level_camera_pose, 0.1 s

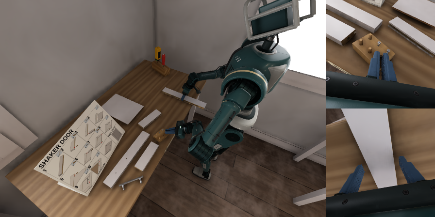R 193 886 910, -18 98 11, -49 1 -87, 75. L 46 876 559, -86 49 14, 16 0 99, 6. Base. Camera 1719, 2 75 66, 100 -2 0
R548722477482598511451501413075 L511719390414549514516500599006 B500500500

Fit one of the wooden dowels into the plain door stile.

R546714479480598509460500408035 L512714390415550514516499599000
